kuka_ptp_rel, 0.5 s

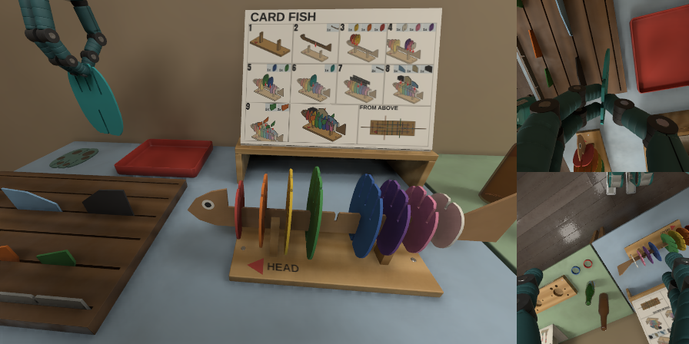R joints -18 147 61 98 -36 97 139, 316 -196 485, 0 0 -100, 0 100 0, 126, tips 0 -75 146, 12 74 147, -12 74 147. L joints 65 104 -58 101 -74 89 27, 358 495 251, -5 -1 -100, 98 21 -5, 0, tips 0 8 145, 12 -7 146, -12 -7 147. Torso joints 487. Base. Head 32 32. Camera 184 47 284, 72 44 -53, 52 -85 0

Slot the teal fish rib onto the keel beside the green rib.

R: PTP_REL {A1 -0.09, A2 0.01, A3 -0.04, A4 0.01, A5 0.00, A6 -0.06, A7 -0.05}
L: PTP_REL {A1 9.18, A2 -11.23, A3 1.45, A4 9.01, A5 -1.40, A6 6.47, A7 1.68}
